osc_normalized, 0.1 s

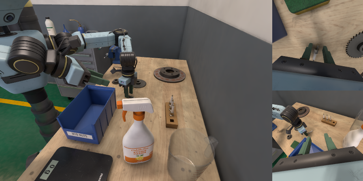R 459 264 250, 0 82 -58, 100 0 0, 45. L 324 449 30, 0 0 -100, -43 90 0, 36. Camera 866 133 489, -68 46 -57, 56 83 0

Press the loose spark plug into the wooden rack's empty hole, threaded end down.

[0.000, 0.000, 0.000, 0.000, 0.000, 0.000, 0.19, 0.001, 0.002, -0.026, 0.000, 0.000, 0.000, 0.35]
